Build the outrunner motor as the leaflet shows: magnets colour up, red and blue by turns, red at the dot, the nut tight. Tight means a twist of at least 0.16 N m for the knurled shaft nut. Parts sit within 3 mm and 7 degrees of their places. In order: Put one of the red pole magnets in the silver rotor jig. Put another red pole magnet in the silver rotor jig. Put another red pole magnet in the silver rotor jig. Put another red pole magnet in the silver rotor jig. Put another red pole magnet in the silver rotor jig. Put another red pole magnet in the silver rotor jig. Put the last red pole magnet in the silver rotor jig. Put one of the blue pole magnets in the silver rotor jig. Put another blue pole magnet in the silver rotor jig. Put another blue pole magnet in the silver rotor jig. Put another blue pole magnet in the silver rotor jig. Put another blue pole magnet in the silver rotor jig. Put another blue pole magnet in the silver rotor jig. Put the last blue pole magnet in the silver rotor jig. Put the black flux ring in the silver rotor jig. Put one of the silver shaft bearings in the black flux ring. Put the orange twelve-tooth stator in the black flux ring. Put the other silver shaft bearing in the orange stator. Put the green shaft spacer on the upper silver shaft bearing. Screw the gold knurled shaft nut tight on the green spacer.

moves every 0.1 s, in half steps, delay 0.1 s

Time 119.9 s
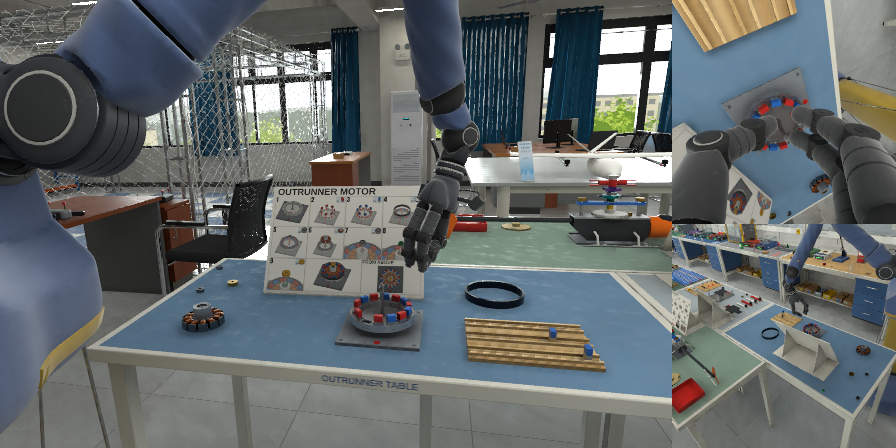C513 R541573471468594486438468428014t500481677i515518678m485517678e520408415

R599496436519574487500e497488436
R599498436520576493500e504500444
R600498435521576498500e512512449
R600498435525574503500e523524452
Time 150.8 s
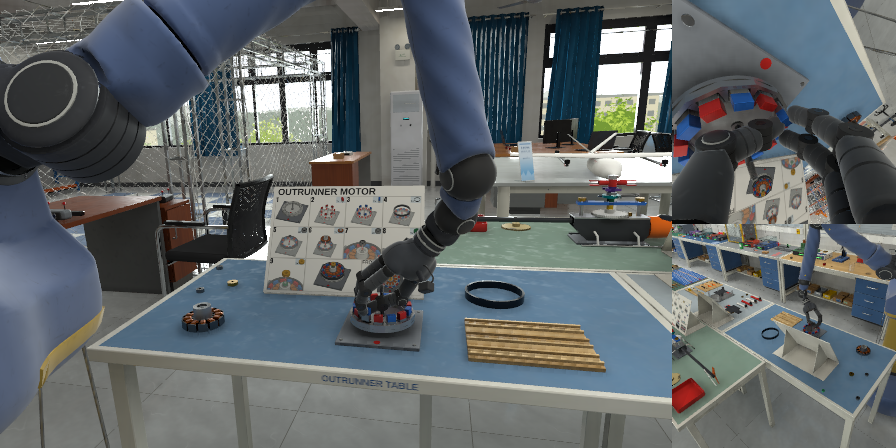C513 R510594467441576527421452462000t500489676i515512678m485505676e523420436

R498506499
R498506499
R498504499
R497502498
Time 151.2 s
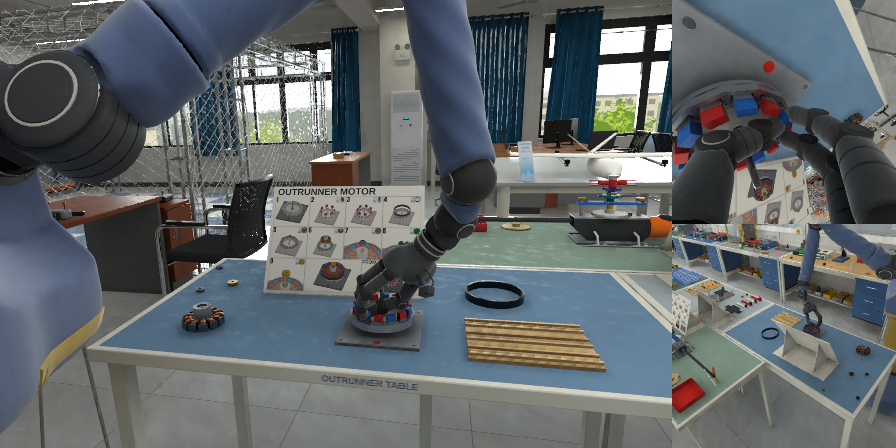C513 R511596467441576527421452462000t500489676i515512678m485505676e525422436

hold
hold
hold
R498496499t500504499i500494498
Rt500501500i500499500
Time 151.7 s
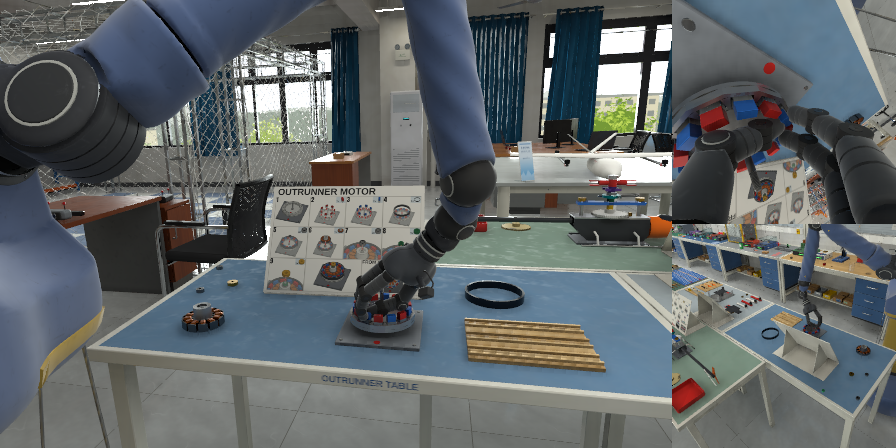C513 R511597467441576527421452462000t500489676i515512678m485505675e525422436

Rt500499500i500501500m500501500
Rt500498499i500503499m500503500
Rt500496499i500503499m500505500
Rt500494500i500505500m500508501
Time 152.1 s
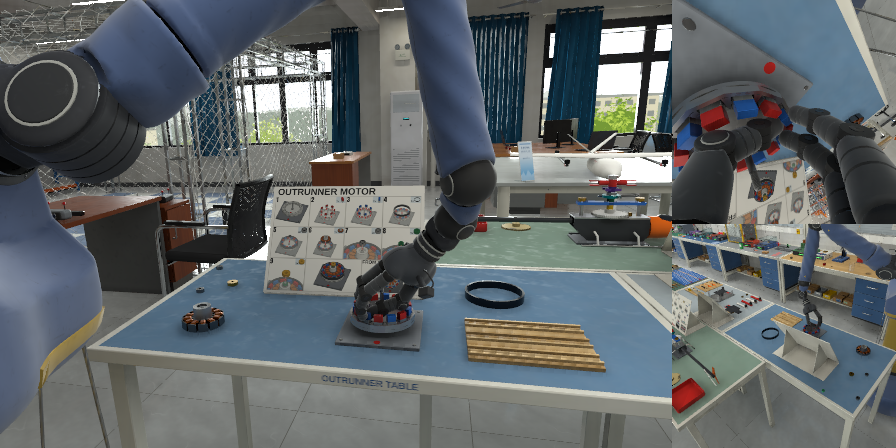C513 R511597467441576527421452462000t500487676i515514678m485505675e525422436

Rm500508502
R498496499i500501500m500507502
R498494499m500506502
R498486499
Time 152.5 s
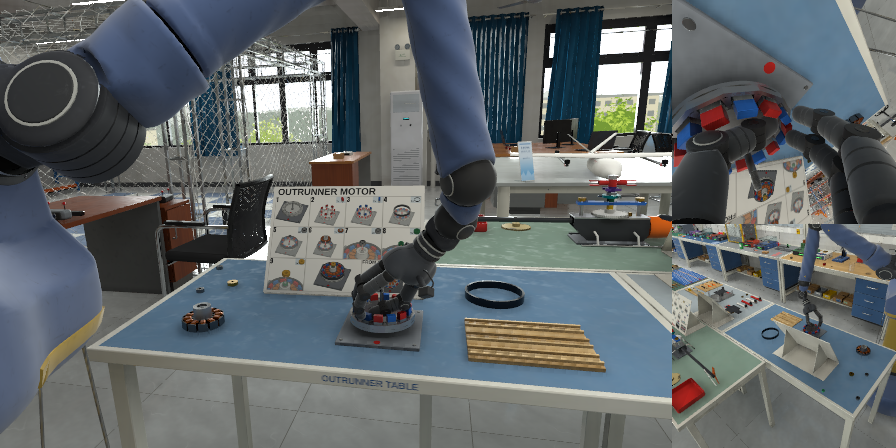C513 R511597467441576527421452462011t500482676i515519678m485513676e525422436

R501476498
R520450503497502498500e478468499
R542428506492506494500e463448500
R571424515487510488500e457446501
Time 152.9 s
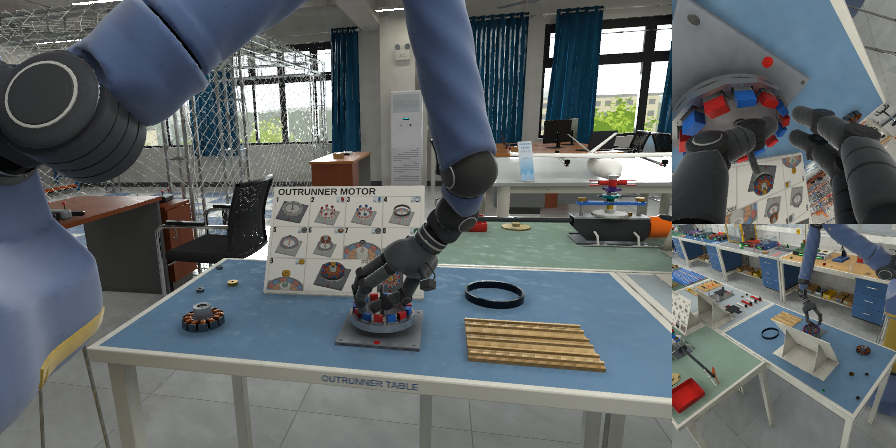C513 R513591468442577527420452463013t500482676i515518678m485517678e522417435

R596438521482514484500e465460507
R611462527480516483500e479484519
R614484534480516480500e493504522
R610496539480516480500e509510502
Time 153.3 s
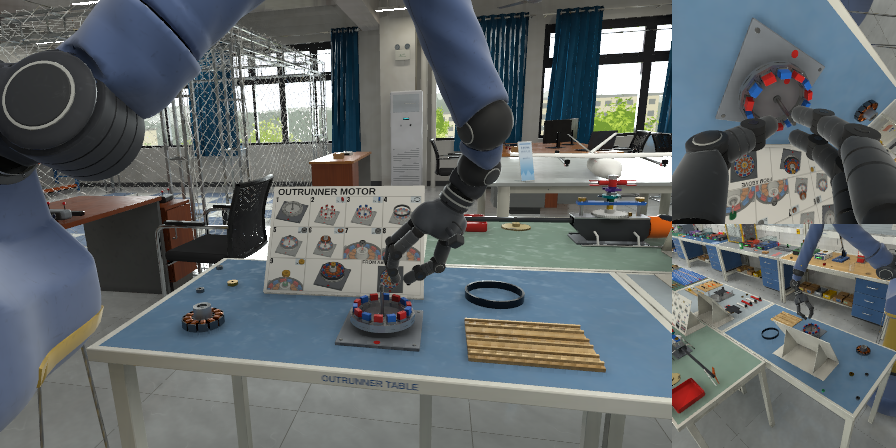C513 R532579472453585522413457477013t500482676i515518678m485517678e513407437

R604496544481518479500
R599496551484520478500
R596496558483518475500e511524523
R592500568483518475500e511532533
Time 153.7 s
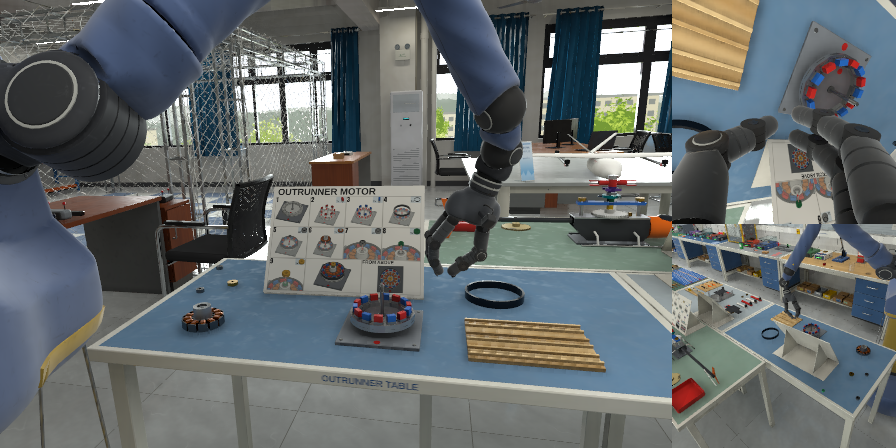C513 R556579481467593515406468494013t500482676i515518678m485517678e513408440

R588506572485520477500e514542545
R586528578486520475500e523560554
R583550583486518475500e536580552
R574566579488518476500e535592560
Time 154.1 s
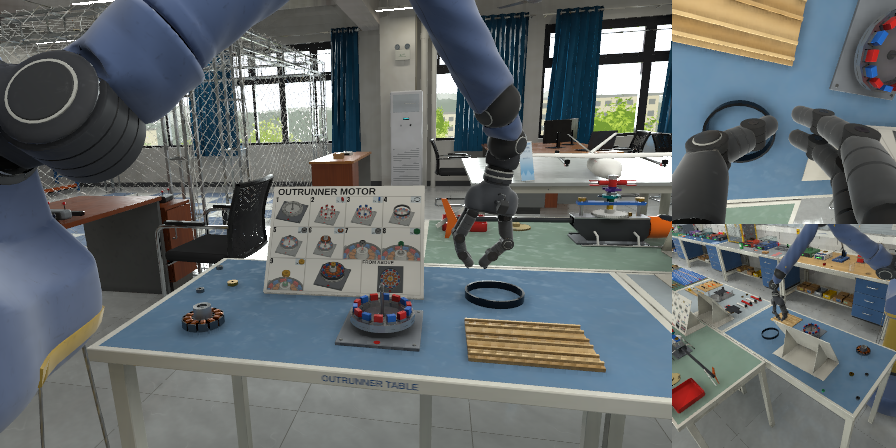C513 R576581497484598507402483510013t500482676i515518678m485517678e515415447

R564566572491516478500e534592555
R543548549495512484500e527574537
R521526525498506489500e515548523
R504508508500502493500
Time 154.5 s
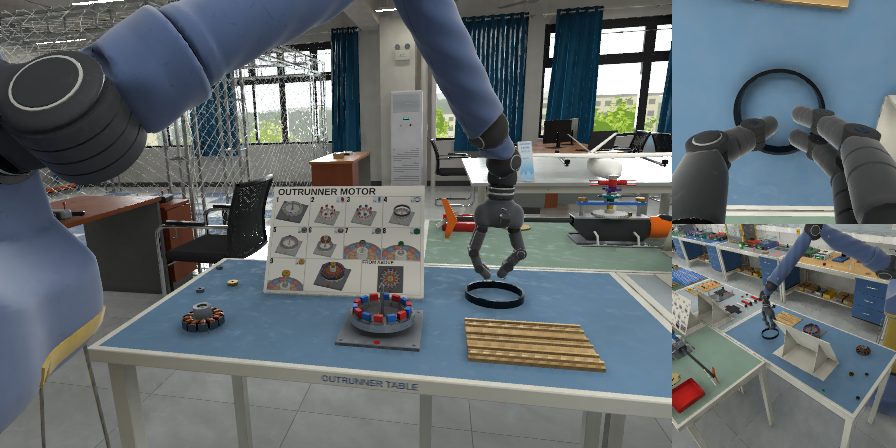C513 R591595512497600500403497522013t500482676i515518678m485517678e521431457

hold
R497498498
hold
hold
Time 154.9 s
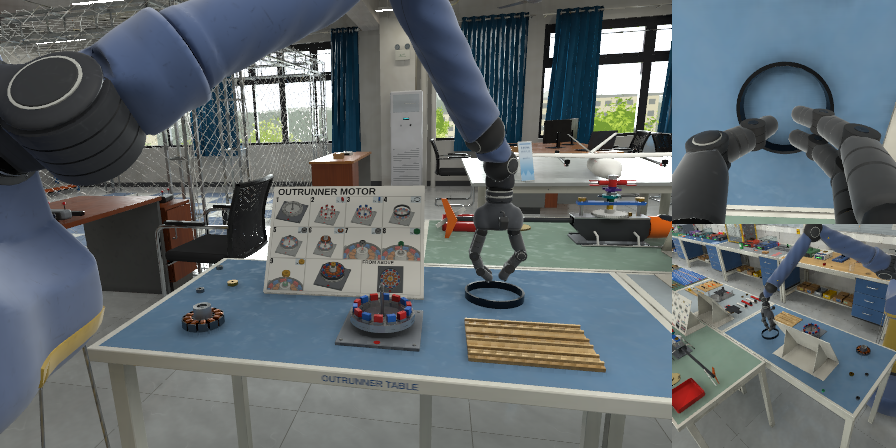C513 R591596513500600500403500523013t500482676i515518678m485517678e521432458

hold
Rt500497501i500502501m500503501
Rt500482506i500518506m500519506
Rt500459508i500538506m500545507
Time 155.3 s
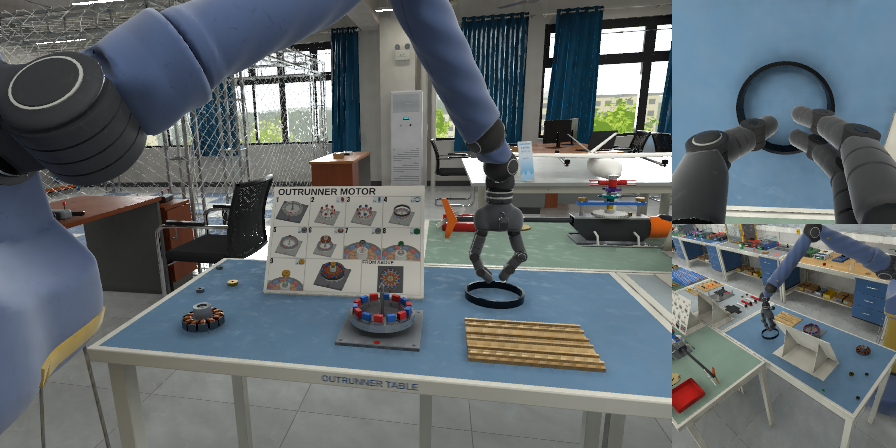C513 R592596513500600500403500523014t500481677i515518678m485517678e521432458

Rt500442502i500557502m500550504
Rt500446494i500553495m500547496
Rt500468493i500537493m500535493
Rt500484495
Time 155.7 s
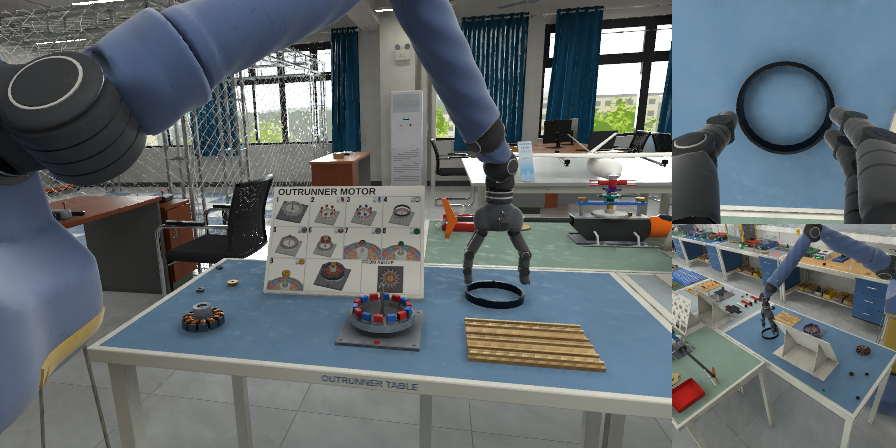C513 R592596513500600500403500523124t500424682i515573683m485569684e521432458

Rt500492497
Rm500503498
R497500498t500504499i500496499m500496499
R495510496t500506500
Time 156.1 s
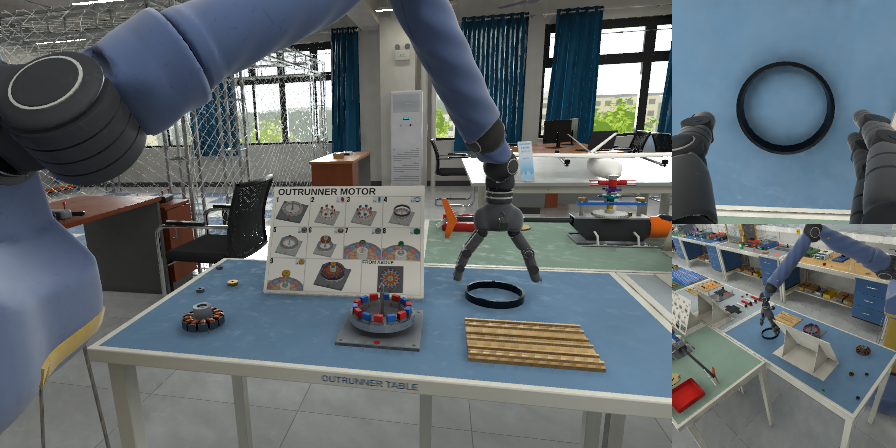C513 R592596513500600500403500523152t500408677i515590678m485590679e521432458

R495520496i500496500m500496500
R497526498t500504502i500498501m500498501
R498526499t500501500i500499500m500499500
R498526496t500503501i500496501m500497501
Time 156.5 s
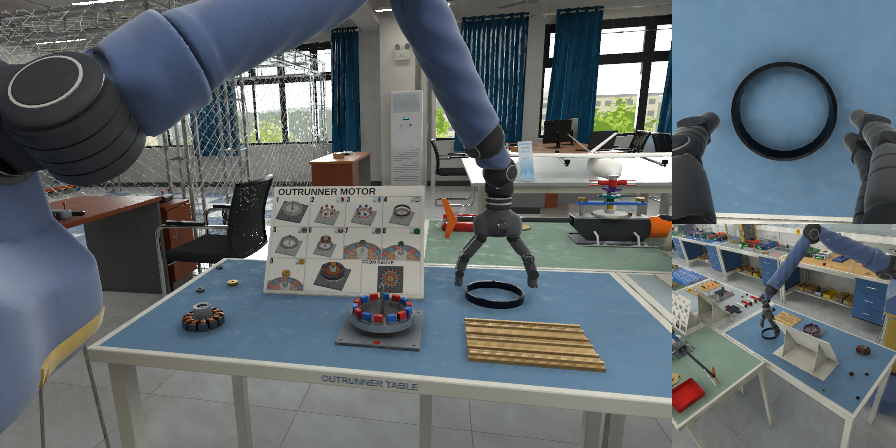C513 R591600513500600500403500523149t500413677i515585678m485585678e522435459

R498520496t500500499i500499499m500499499
R497512498t500503499i500496499m500497499
R497504498t500503499i500496499m500497499
Rt500504500i500495500m500496500
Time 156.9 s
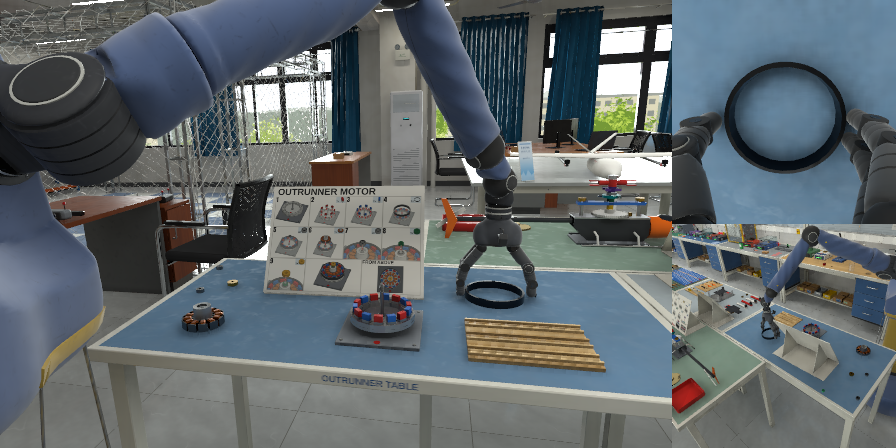C513 R591606513500600500403500523143t500416677i515582678m485582678e524439460

R498496499t500503500i500496500m500495500
Rt500503500i500499500
Rt500500501i500497501m500499501
Rt500507503i500493502m500495502
Rt500513503i500488502m500490502
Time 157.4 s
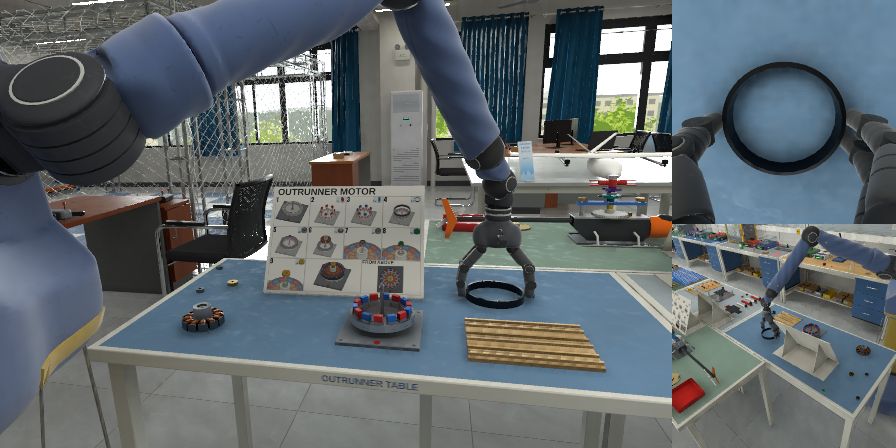C513 R591606513500600500403500523136t500419676i515578678m485578678e524439460

Rt500516503i500487502m500488502
Rt500516502i500486502m500488502
R498492499m500488502
R497482498
R494460495
R488432493e486466492
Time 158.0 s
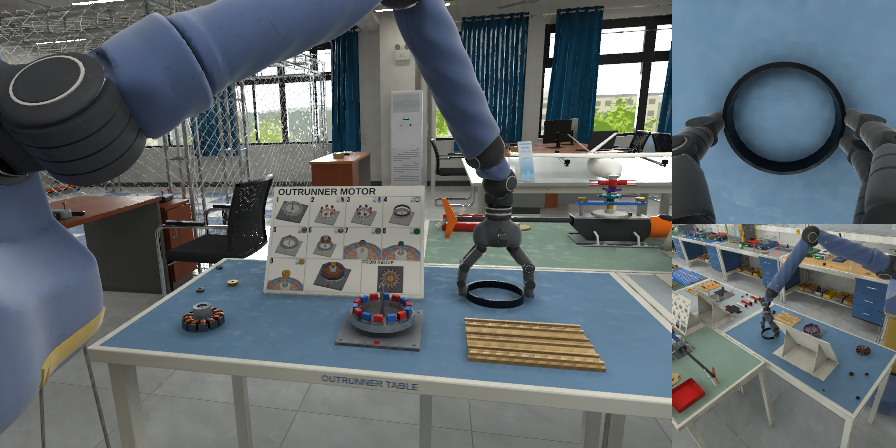C513 R591606513500600500403500523133t500421677i515577678m485577679e524438460

R468410486e473442485
R439402472e465422474
R414404459e457410464
R398408450e451408459
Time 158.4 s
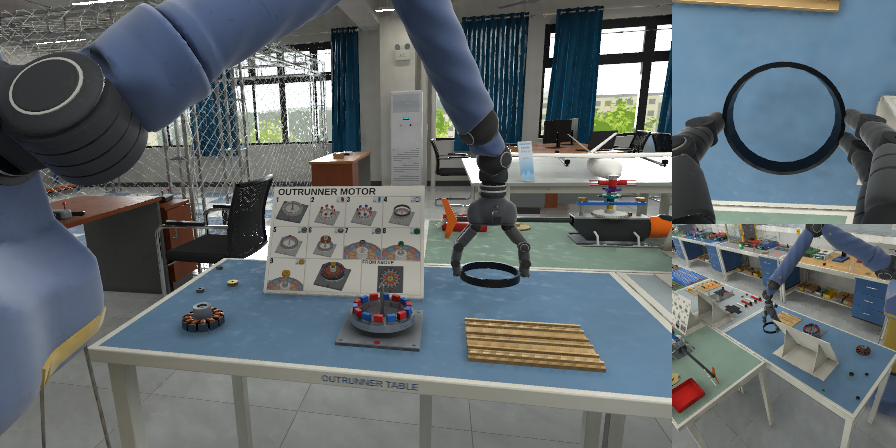C513 R585590510500600501403500523133t500421677i515577678m485577679e517423454

R390422444e449416458
R387448444e456434462
R389472445e465452470
R389488445e472462477
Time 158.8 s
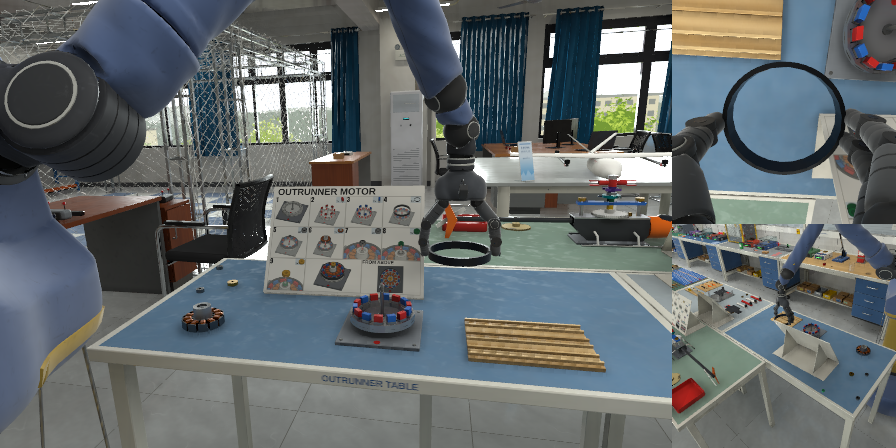C513 R562574499501600501403501523133t500421677i515577678m485577679e505402444

R389498445e492474460
R389502445e532496416
R393514446e570526385
R399534448e590554395
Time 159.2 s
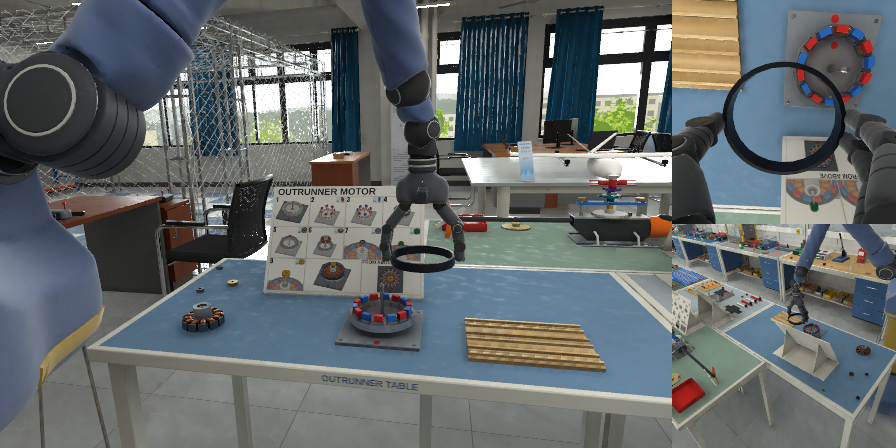C513 R539574487501600500403501523133t500421677i515577678m485577679e502395431

R409552455e579566439
R433564470e577578470
R457560484e564574490
R479540492t500514502m500489502e539550504
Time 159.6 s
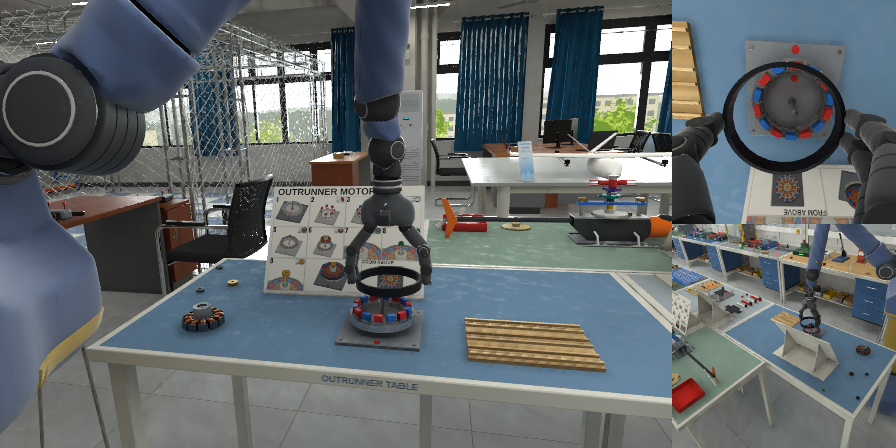C513 R521584478501600500403501523133t500421677i515577678m485577679e518406415

R492518494e518526509
Re508512503
hold
hold
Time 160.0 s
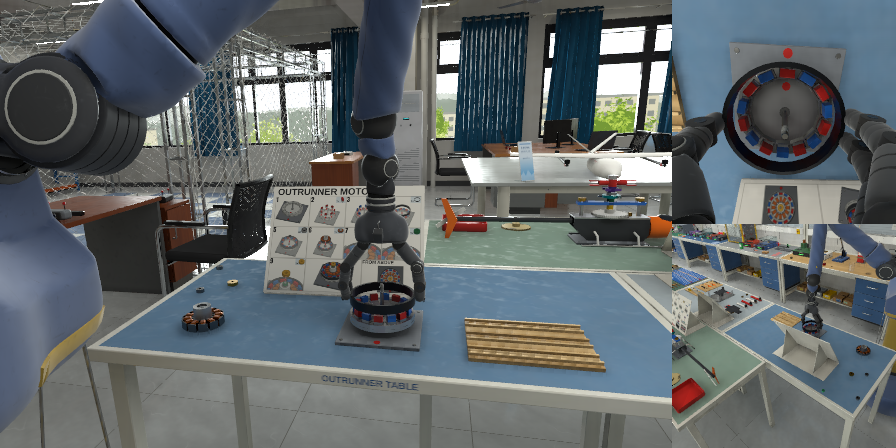C513 R518591477500600500403500523133t500421677i515576678m485577679e523412416

R498496499
hold
R498496499i500488502
R498496499t500514502
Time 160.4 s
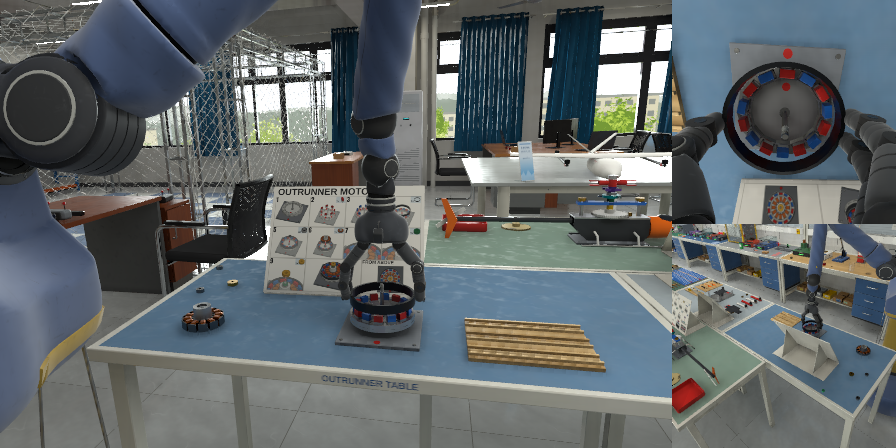C513 R519591477500600500403500523133t500421677i515576678m485577679e523412416

R496498499
R496500499
R498504499
R498506499
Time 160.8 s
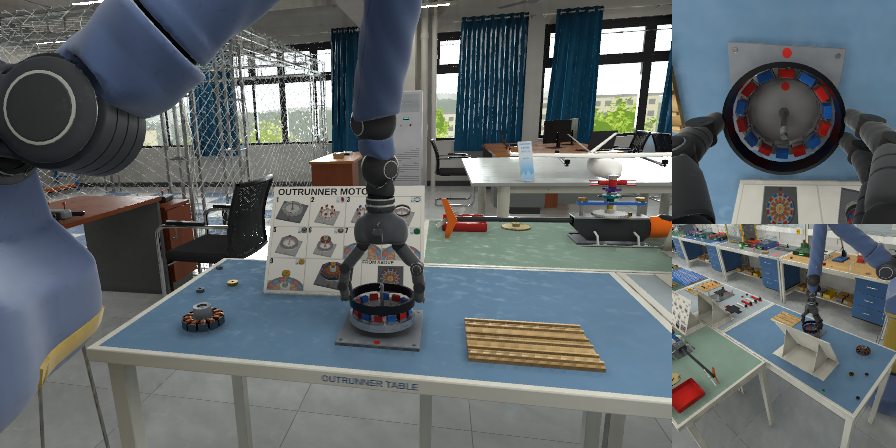C513 R518592477500600500403500523133t500421677i515576678m485577679e524413416

R498508499
R498506499
R497506498
R497506498502500501500
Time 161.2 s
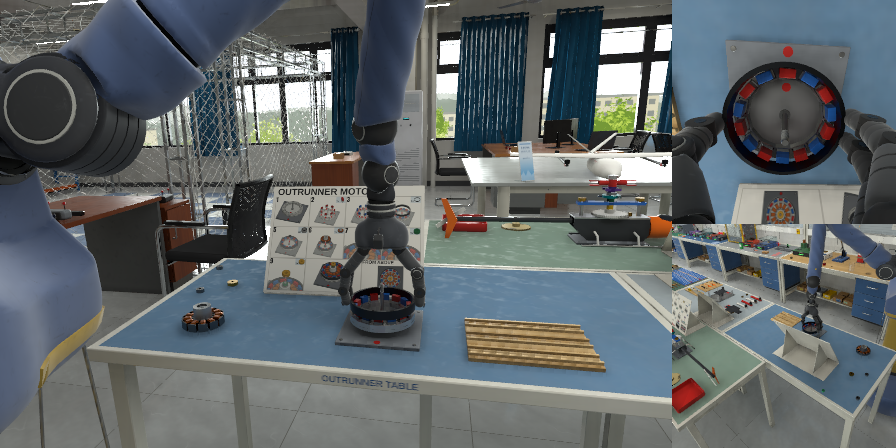C513 R519594477500600500403500523133t500421677i515576678m485577679e525415417

R497506498
R498506499
R498506499t500513502m500490501
R498504499
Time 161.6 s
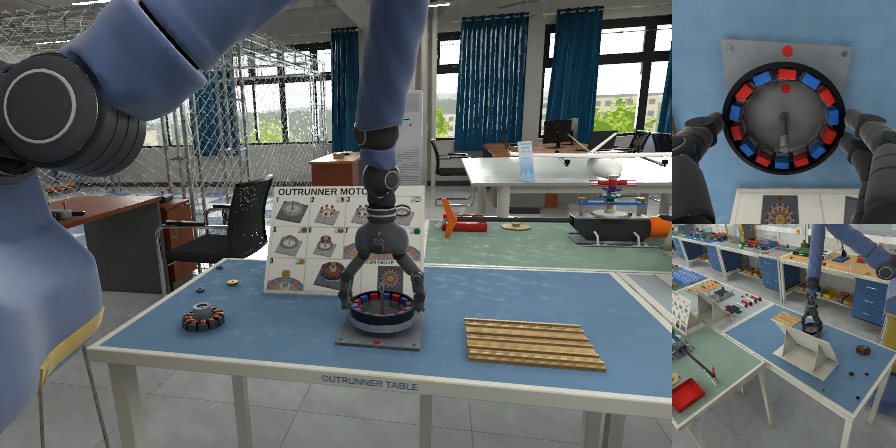C513 R518597477499600500403499523133t500421677i515576678m485577679e527417417

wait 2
Rt500508502i500493501m500494501
R498496499t500502500i500498500m500499500
Rt500499500i500501500m500501500
Rt500498500i500502500m500502500
Rt500497500i500503500m500503500
Rt500496500i500505500m500505500
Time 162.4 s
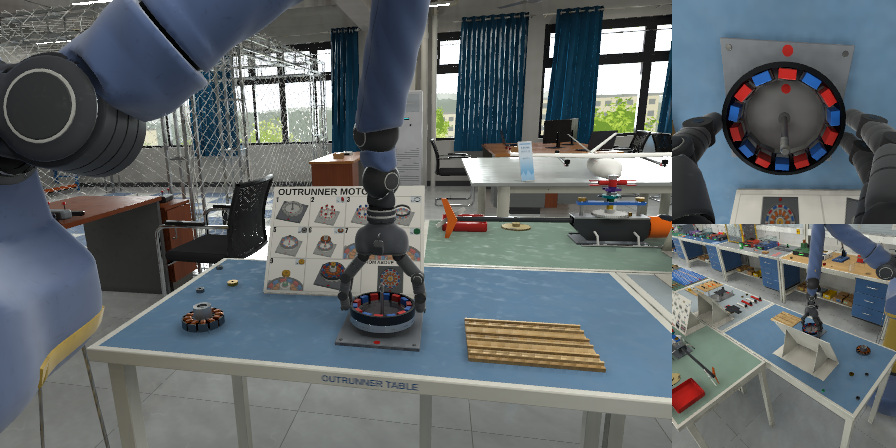C513 R518597477500600500403500523137t500419676i515578678m485578678e527418417

R497496498t500494500i500507500m500507500
hold
R498494499
R498488499500504500500
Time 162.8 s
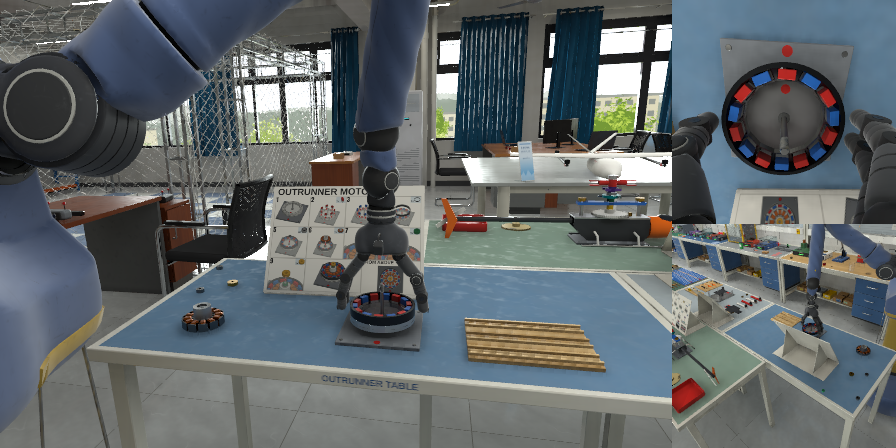C513 R518597477499600500403499523152t500412676i515586678m485586678e527418417

R498478499500512500500e492490497
R497456498500528500500
R497434498498542499500t500505500i500495500m500495500
R497424498498548499500t500513500i500487500m500488500
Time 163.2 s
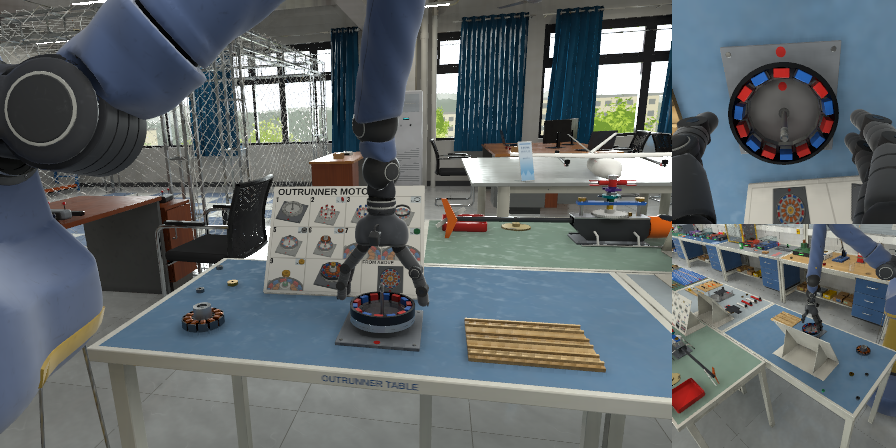C513 R518590477499600501407499537152t500412676i515586678m485586678e525414415

R498426499500546500500i500487500m500488500e475462467
R500448497500532500500t500509500i500488500m500488500e482474477
R498470499500518500500t500505500i500488500m500488500
R497488500t500505500i500487500m500488500
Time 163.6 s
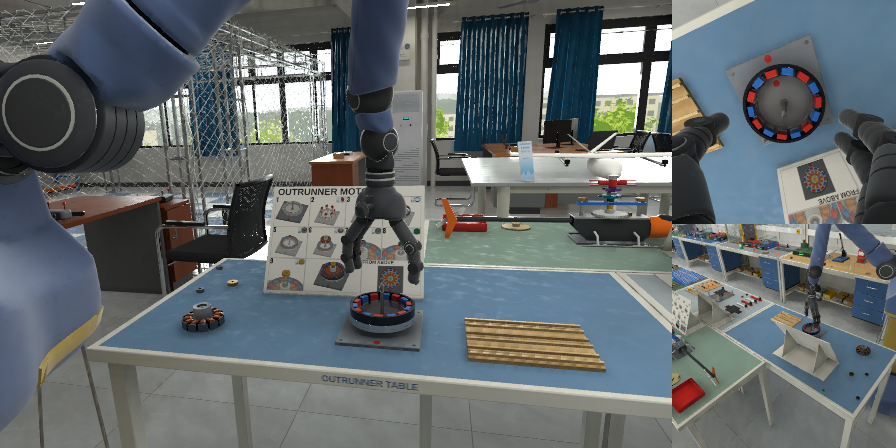C513 R518578477500600501422500562123t500425677i515570678m485571678e519405407

Rt500506500i500488500m500488500
Rt500508500i500487500m500488500
Rt500509500i500487500m500488500
Rt500509500i500488497m500488499
